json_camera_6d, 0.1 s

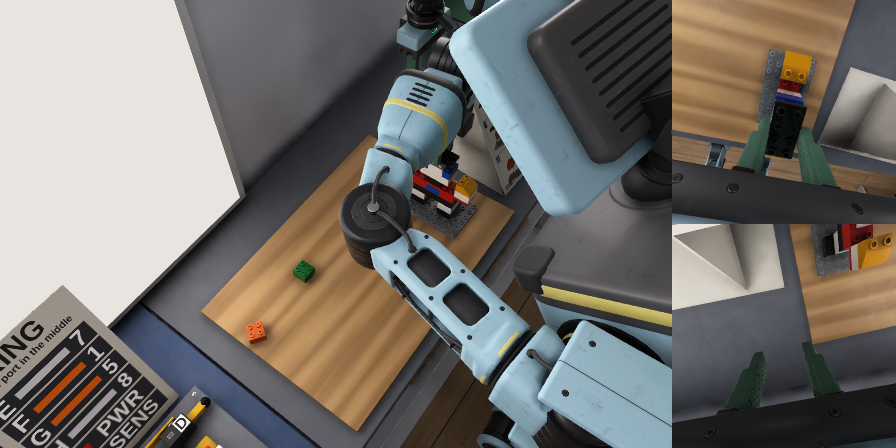R 170 -313 1163, 5 55 83, -62 67 -40, 41. L 198 -137 1076, 6 55 83, 62 -67 41, 31. Base. Camera 1741, -6 -55 -83
{"right": {"position": [0.170, -0.313, 1.163], "rotation": [0.779, 0.498, -0.381, -0.625, 0.669, -0.403], "gripper": 0.041}, "left": {"position": [0.198, -0.137, 1.076], "rotation": [-0.784, -0.490, 0.380, 0.618, -0.674, 0.405], "gripper": 0.031}, "base": [0.000, 0.000, 0.000]}

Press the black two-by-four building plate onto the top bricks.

{"right": {"position": [0.170, -0.313, 1.163], "rotation": [0.779, 0.498, -0.381, -0.625, 0.669, -0.403], "gripper": 0.041}, "left": {"position": [0.198, -0.135, 1.079], "rotation": [-0.779, -0.496, 0.384, 0.625, -0.670, 0.402], "gripper": 0.001}, "base": [0.000, 0.000, 0.000]}
